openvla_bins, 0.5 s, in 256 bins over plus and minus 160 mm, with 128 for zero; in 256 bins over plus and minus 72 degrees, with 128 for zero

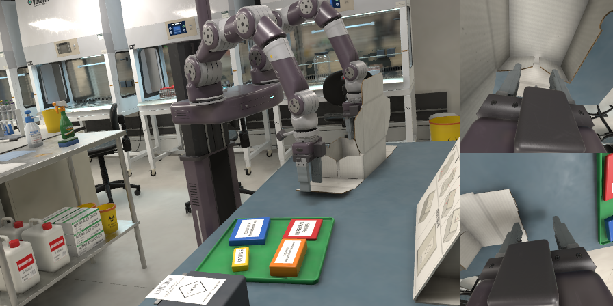R 226 82 1264, 14 96 23, -56 27 -78, 66. L 455 -61 1585, 15 96 23, -82 -1 58, 60. Base. Camera 461, -14 -96 -23

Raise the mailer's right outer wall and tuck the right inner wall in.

127 159 128 128 128 128 178 128 128 128 128 128 128 168 128 128 128
